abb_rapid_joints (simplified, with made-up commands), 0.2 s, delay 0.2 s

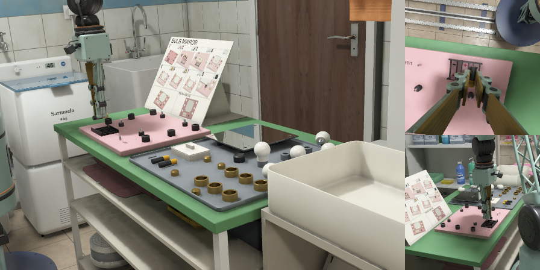R joints 47 20 134 -3 24 -44, 379 -378 88, 0 -3 -100, 1 100 -3, 13. Torso joints 51. Base. Camera -164 -1891 430, 50 82 -27, 84 -53 -7
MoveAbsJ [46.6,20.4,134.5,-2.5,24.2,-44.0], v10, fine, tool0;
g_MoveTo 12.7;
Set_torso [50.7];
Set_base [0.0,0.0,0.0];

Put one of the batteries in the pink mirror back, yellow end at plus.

MoveAbsJ [46.8,22.4,135.1,-0.2,22.5,-46.2], v50, fine, tool0;
g_MoveTo 7.3;
Set_base [0.0,-0.1,0.0];
